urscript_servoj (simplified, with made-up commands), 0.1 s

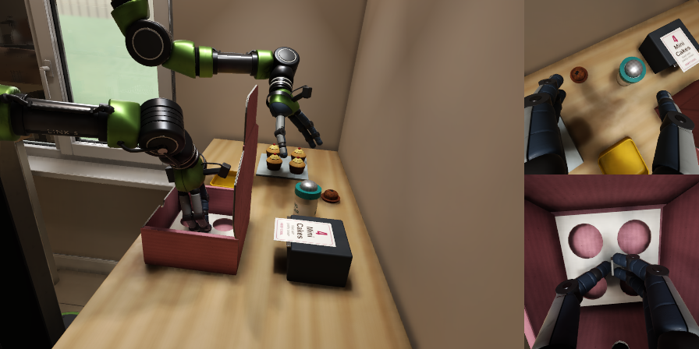R joints -34 4 79 33 -58 98, 455 69 43, 24 -1 -97, 15 -99 5, 1, tips 0 -9 145, 12 10 147, -12 9 147. L joints 25 19 72 52 -104 33, 621 302 164, 52 -29 -80, -46 -89 3, 126, tips 0 75 145, 12 -74 147, -12 -74 147. Torso joints 835. Base. Camera 672 -443 418, -17 89 -42, 97 22 8
right: servoj([-0.5935, 0.0636, 1.3768, 0.5822, -1.0184, 1.7144])
right: rq_move(253)
right: set_thumb([0.000, -0.009, 0.145])
right: set_index([0.012, 0.010, 0.147])
right: set_middle([-0.012, 0.009, 0.147])
left: servoj([0.4291, 0.3322, 1.2542, 0.9154, -1.8195, 0.5695])
left: rq_move(0)
left: set_thumb([0.000, 0.075, 0.145])
left: set_index([0.012, -0.074, 0.147])
left: set_middle([-0.012, -0.074, 0.147])
set_torso([0.835])
set_base([0.000, 0.000, 0.0000])

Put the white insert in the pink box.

right: rq_move(241)
right: set_thumb([0.000, -0.012, 0.145])
right: set_index([0.012, 0.013, 0.147])
right: set_middle([-0.012, 0.013, 0.147])
set_base([0.000, 0.000, -0.0002])
